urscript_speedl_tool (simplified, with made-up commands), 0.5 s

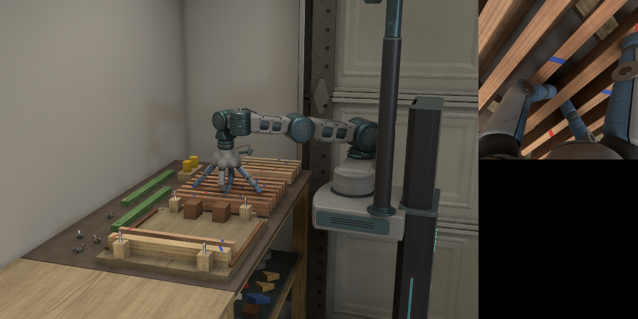R -54 626 1793, 0 100 1, -32 1 -95, 14, tips 0 -17 156, 121 0 141, 0 16 157, -121 0 141. Base. Camera 679, 0 27 96, 100 1 0

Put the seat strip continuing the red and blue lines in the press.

speedl(in_tool([0.000, -0.001, -0.106, 0.00, 0.00, 0.00]), a=5)
rq_move(255)
set_thumb([0.000, 0.003, -0.003])
set_index([-0.009, 0.000, 0.006])
set_middle([0.000, -0.004, -0.007])
set_ring([0.013, 0.000, 0.009])
set_base([0.000, 0.000, 0.000])
